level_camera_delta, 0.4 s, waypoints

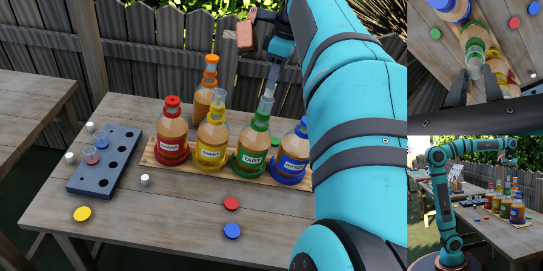R 207 352 582, 0 100 0, -46 0 -89, 23. Camera 691, 6 69 72, 100 -9 0

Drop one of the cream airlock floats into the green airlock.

R501510500500500500496
